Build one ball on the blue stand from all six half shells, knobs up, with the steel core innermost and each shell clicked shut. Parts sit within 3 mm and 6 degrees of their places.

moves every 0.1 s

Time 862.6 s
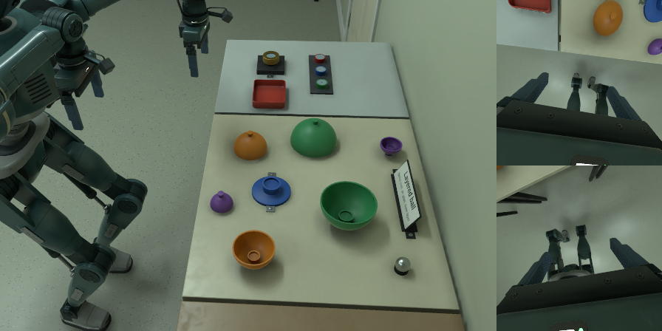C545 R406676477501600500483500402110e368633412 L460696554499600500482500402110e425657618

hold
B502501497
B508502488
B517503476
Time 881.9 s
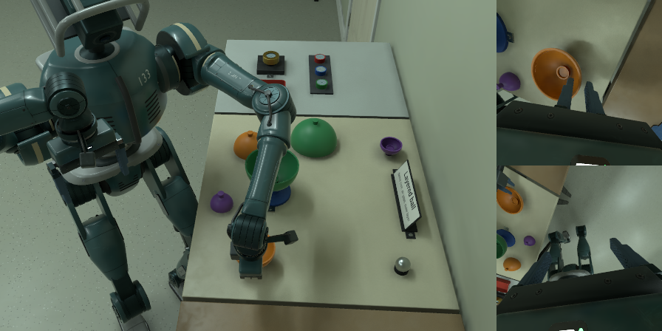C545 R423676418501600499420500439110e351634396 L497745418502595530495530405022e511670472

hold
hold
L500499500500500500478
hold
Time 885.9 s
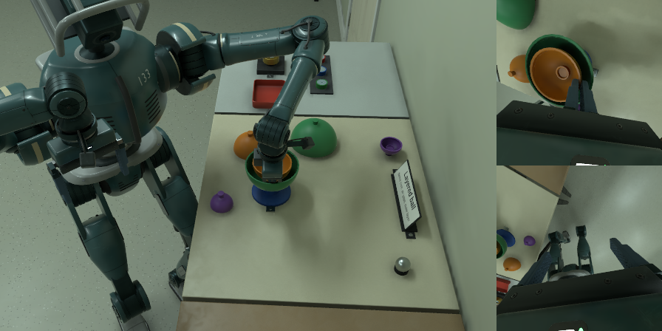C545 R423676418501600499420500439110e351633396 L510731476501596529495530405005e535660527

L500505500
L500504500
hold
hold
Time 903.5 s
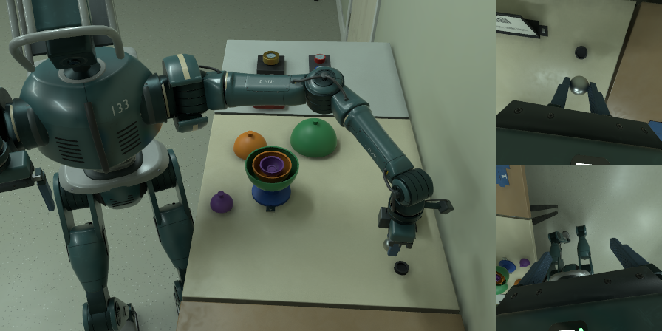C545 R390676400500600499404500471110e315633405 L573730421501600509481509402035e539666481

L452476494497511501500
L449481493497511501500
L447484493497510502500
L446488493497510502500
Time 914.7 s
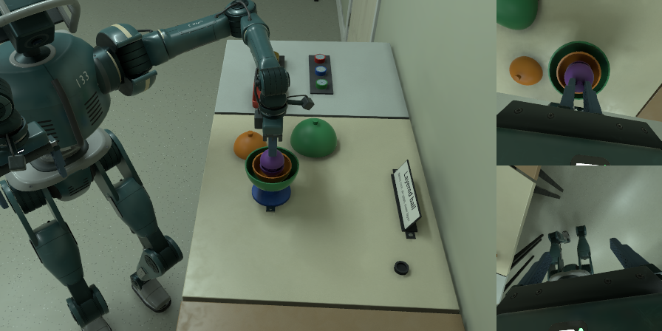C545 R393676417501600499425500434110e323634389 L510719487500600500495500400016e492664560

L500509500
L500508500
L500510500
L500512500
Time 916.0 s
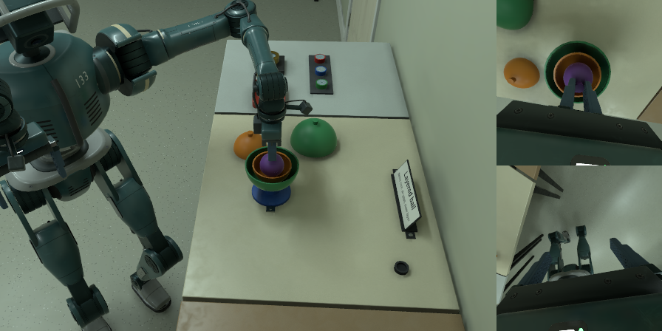C545 R393676416501600500425500434110e323634389 L510722486502600499494499400016e492664560

L500493500
L499492499
hold
L500498500
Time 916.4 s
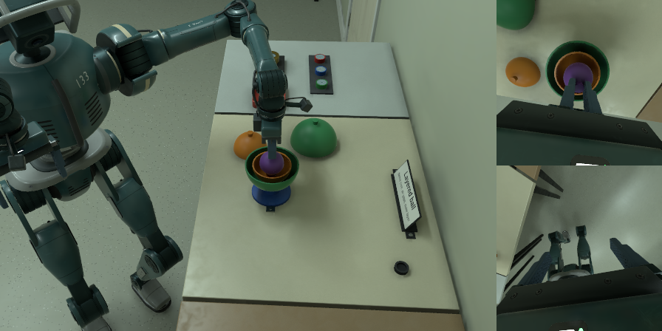C545 R393675416501600499425500434110e323634389 L510720486502600499494499400016e492664560

hold
hold
hold
L500502501
L500505501
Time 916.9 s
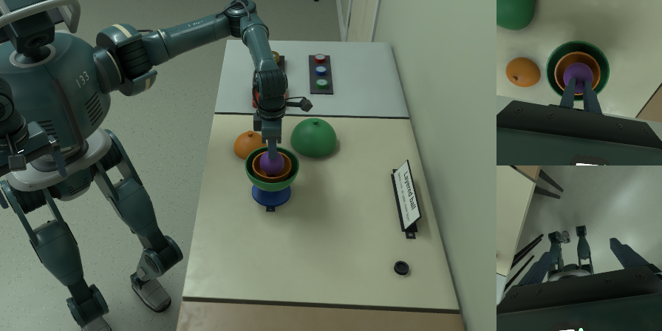C545 R393676416501600499425500434110e323634389 L510721486502600499494499400016e492664560

L500505501
L500504501500500500514
hold
hold
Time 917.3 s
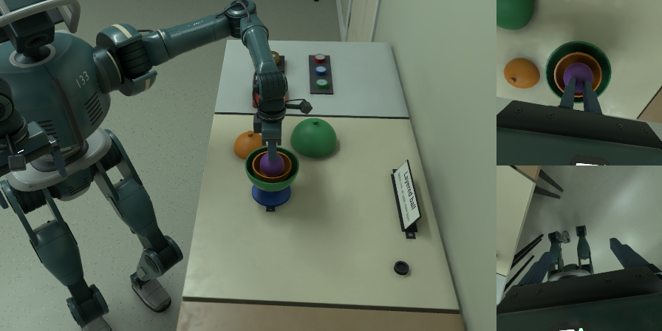C545 R393676416501600500425500434110e323634389 L510722487502600498494498400016e492664561

hold
hold
hold
hold
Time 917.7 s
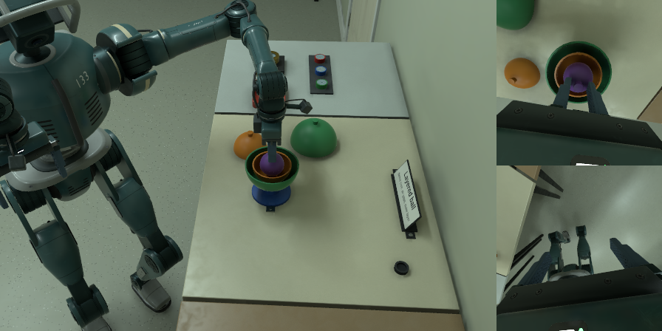C545 R393676417501600499425500434110e323634389 L510722487502600498494498400030e492664561

hold
hold
hold
L500491500
L499483502
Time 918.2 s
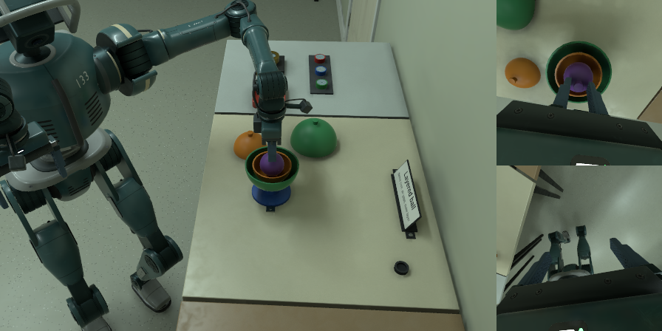C545 R393676416501600500425500434110e323634389 L510721487502600499494499400030e492664561

L496482510
L493486521500500500506
L490495533
L487506541501500501500
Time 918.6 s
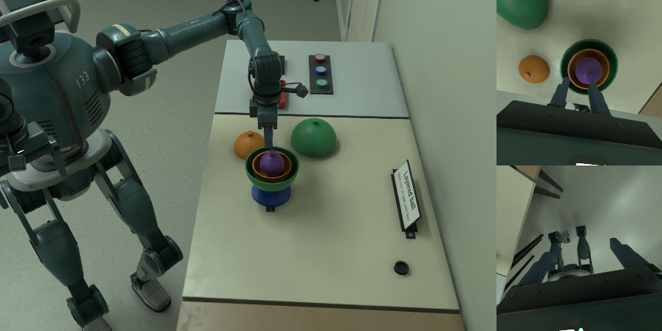C545 R393676416501600500425500434110e323634389 L507715495502600498494498400036e488667569

L486515543
L486519543501500501500
L486521543e469530535
L486522542501499501500e466531533
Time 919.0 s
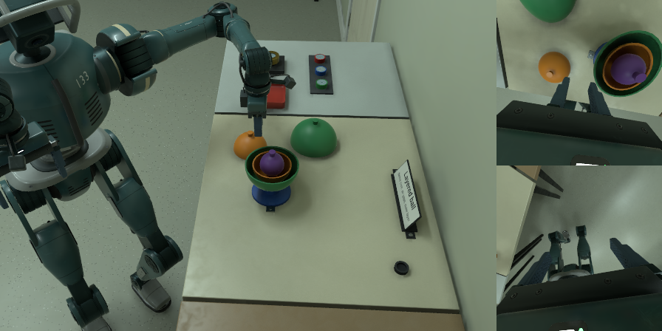C545 R393676416501600500425500434110e323634389 L501723514501600499494499400036e476679585

L487524540e465528527
L488525537501500501500e464523524
L491523527e472515516
L495520516e482508510
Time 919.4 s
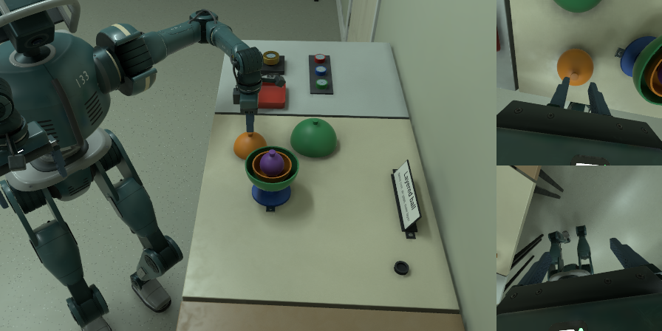C545 R393675417501600499425500434110e323633389 L495733529500600499495499400036e461689595

L498514507e492503504
L499508502e497502501
L500504500
hold
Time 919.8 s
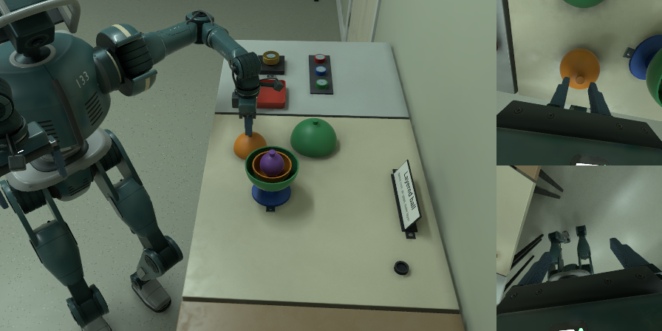C545 R393676417501600500425500434110e323634389 L495737531500600500495500400036e458690596

hold
L500500500
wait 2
L502506500
L503511499500500500492
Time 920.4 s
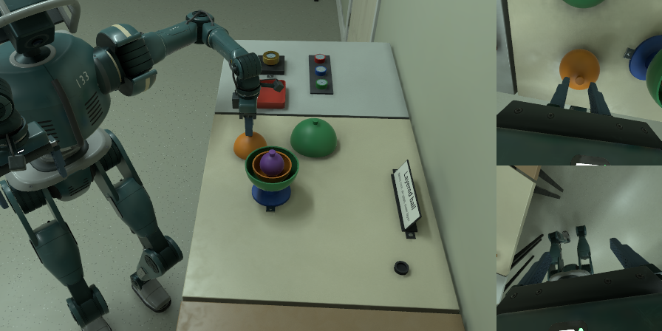C545 R393676417501600499425500434110e323634389 L495738531500600500495500400036e459690596

L502512499
L501511500
L500507501
hold
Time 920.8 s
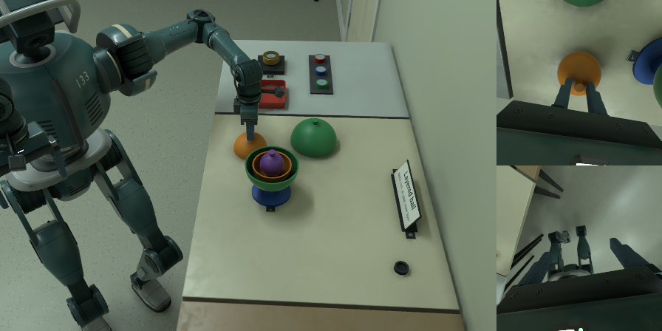C545 R393676417501600499425500434110e323634389 L496742531500600500495500400028e459689596

hold
L500500500500500500472
hold
hold
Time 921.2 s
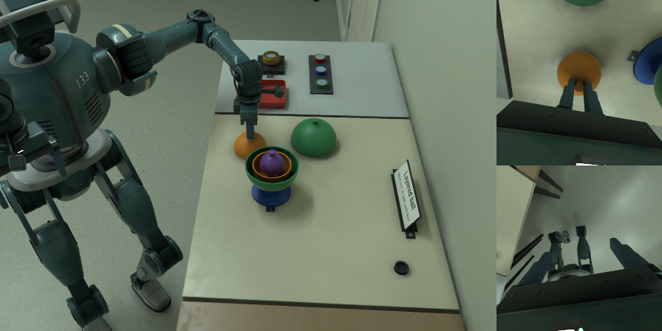C545 R393676417501600499425500434110e323634389 L496743531500600500495500400017e459689596

hold
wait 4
L501500499
hold
hold
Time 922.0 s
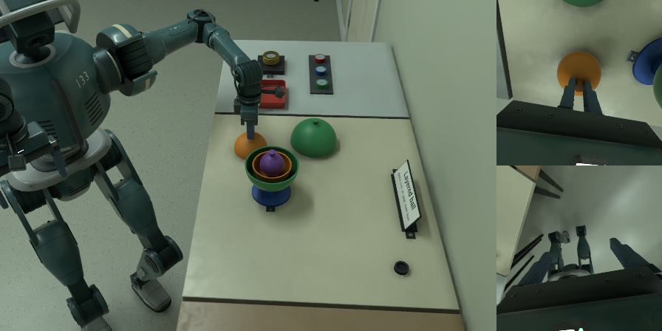C545 R393676417501600499425500434110e323634389 L496743531500600500495500400016e459689596

hold
L500489500
L500477499
L501463494e510500493
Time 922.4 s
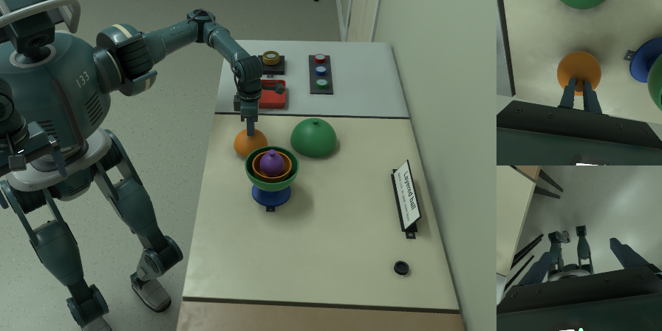C545 R393676417501600499425500434110e323634389 L496738530500600500495500400016e460689596

L503453490e518491489
L505449483e526481485
L507452476
L510456468
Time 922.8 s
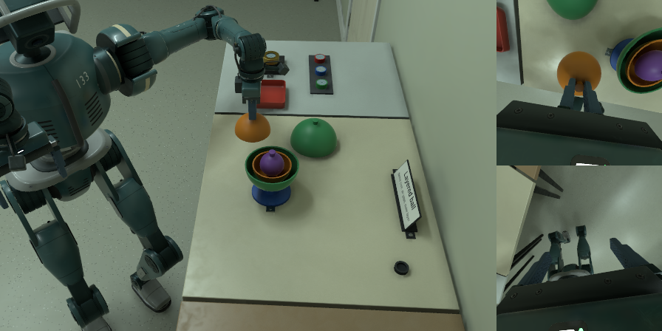C545 R393676417501600499425500434110e323634389 L498717524500600500495500400016e470683590

L512460463
L513465458
L513471455
L514480453e524469460
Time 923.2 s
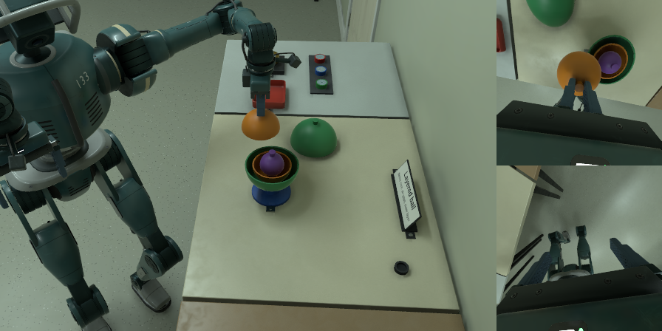C545 R393676417501600499425500434110e323634389 L504702506500600500495500400016e485670574

L515490453e519472461
L513507461e513482469
L510523471
L507531483
